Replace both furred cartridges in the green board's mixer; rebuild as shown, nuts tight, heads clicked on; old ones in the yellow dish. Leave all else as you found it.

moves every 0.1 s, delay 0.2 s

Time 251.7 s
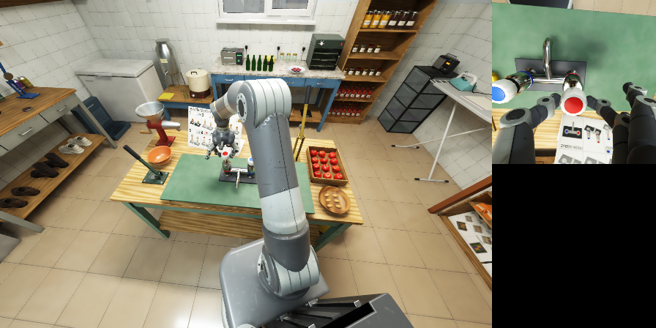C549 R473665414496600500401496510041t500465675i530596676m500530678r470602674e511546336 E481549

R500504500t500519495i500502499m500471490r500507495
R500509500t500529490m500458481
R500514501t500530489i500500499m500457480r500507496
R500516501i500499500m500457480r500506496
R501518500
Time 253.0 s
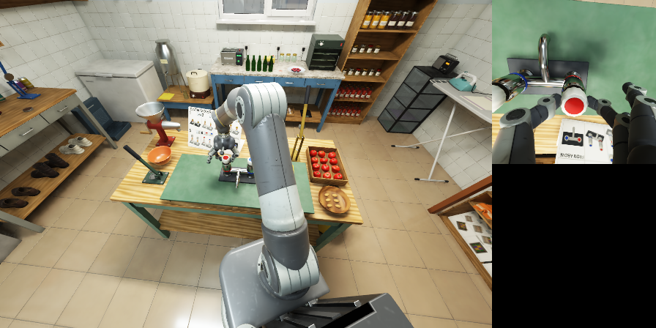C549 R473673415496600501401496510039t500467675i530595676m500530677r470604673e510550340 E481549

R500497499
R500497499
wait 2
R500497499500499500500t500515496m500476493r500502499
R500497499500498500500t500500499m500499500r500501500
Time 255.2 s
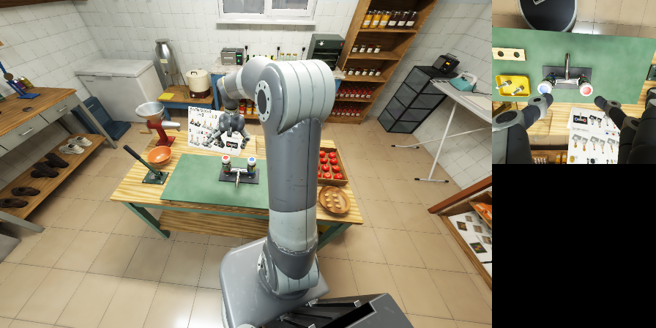C549 R486634403496600501401496510076t500449676i530624657m500549678r470624657e520531315 E481549

hold
hold
hold
hold
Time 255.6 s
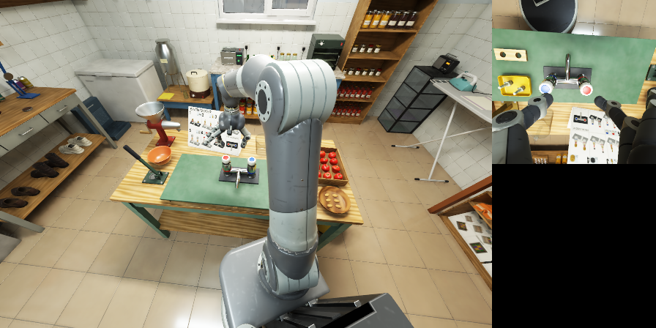C549 R486634402496600500401496510076t500449676i530625657m500549678r470625657e520531315 E481549

hold
hold
hold
hold
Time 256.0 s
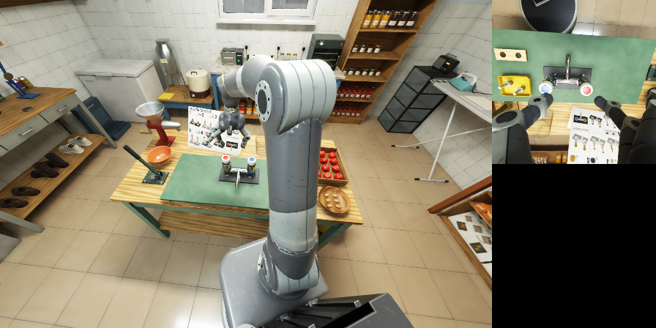C549 R486634402496600500401496510076t500449676i530625657m500549678r470625657e520531315 E481549

hold
hold
hold
hold
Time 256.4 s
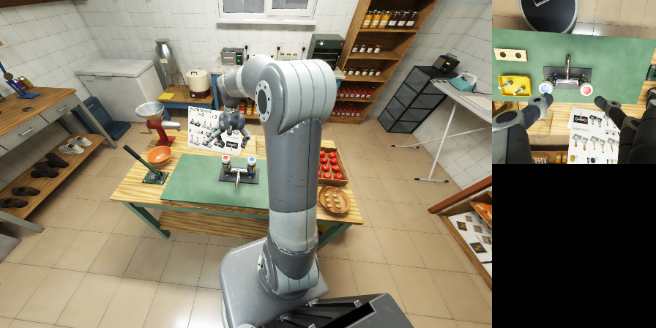C549 R486634402496600500401496510076t500449676i530625657m500549678r470625657e520531315 E481549

done
